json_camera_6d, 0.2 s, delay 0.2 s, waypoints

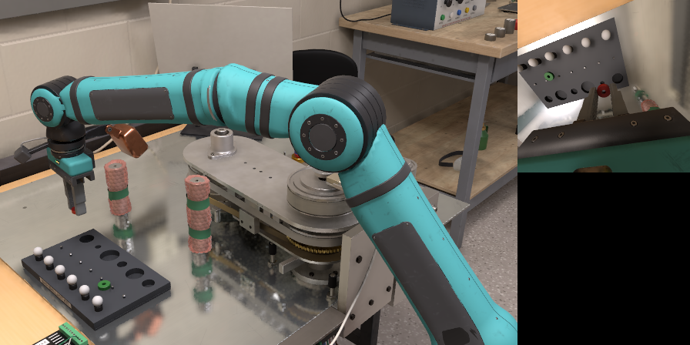R -371 68 1225, 0 90 44, -64 -34 69, 23. Base. Camera 730, 0 -90 -45
{"arm": {"position": [-0.371, 0.068, 1.225], "rotation": [-0.765, 0.289, -0.576, -0.644, -0.337, 0.686], "gripper": 0.023}, "base": [0.000, 0.000, 0.000]}

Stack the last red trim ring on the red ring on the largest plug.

{"arm": {"position": [-0.306, -0.035, 1.230], "rotation": [-0.766, 0.288, -0.575, -0.643, -0.338, 0.687], "gripper": 0.000}, "base": [0.001, 0.001, 0.000]}
